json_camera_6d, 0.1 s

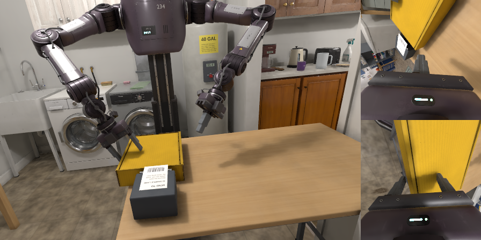R -194 126 772, 52 79 32, 85 -50 -15, 83. L 71 34 725, -45 88 -17, 70 46 55, 0. Base. Camera 436, -8 -93 -35
{"right": {"position": [-0.194, 0.126, 0.772], "rotation": [-0.038, -0.350, 0.936, 0.853, -0.500, -0.152], "gripper": 0.083}, "left": {"position": [0.071, 0.034, 0.725], "rotation": [-0.561, -0.129, 0.818, 0.696, 0.461, 0.550], "gripper": 0.000}, "base": [0.000, 0.000, 0.000]}

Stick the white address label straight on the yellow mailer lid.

{"right": {"position": [-0.184, 0.123, 0.774], "rotation": [-0.037, -0.345, 0.938, 0.847, -0.509, -0.153], "gripper": 0.083}, "left": {"position": [0.071, 0.034, 0.725], "rotation": [-0.561, -0.130, 0.818, 0.696, 0.461, 0.550], "gripper": 0.000}, "base": [0.000, 0.000, 0.000]}
